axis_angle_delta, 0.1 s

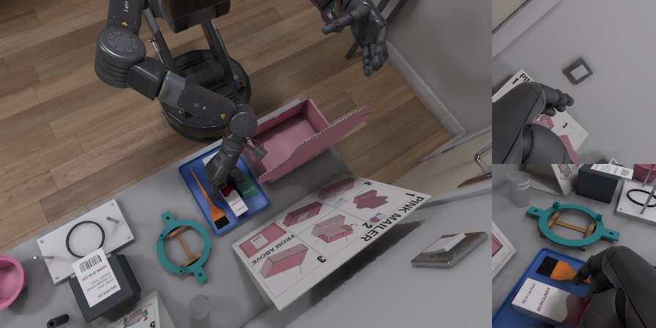R 683 -257 46, 47 5 -88, 6 -100 -3, 37, tips 15 11 125, 15 82 125, 6 43 74, -10 40 66, -21 39 60. L 606 51 403, 34 -94 5, -94 -34 0, 96, tips 15 12 123, 21 -106 124, 4 -106 125, -13 -107 122, -28 -104 102. Base. Camera 822 -371 851, -22 23 -95, 50 86 9

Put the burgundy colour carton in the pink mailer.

right position: 0.0 0.0 -1.2; gripper: 3.7; thumb: 0.0 0.1 0.0; index: 0.0 0.0 -0.1; middle: 0.0 0.0 0.0; ring: 0.0 0.0 0.0; little: 0.1 0.0 0.0
left position: 0.0 0.0 0.0
base: 0.0 0.0 0.0
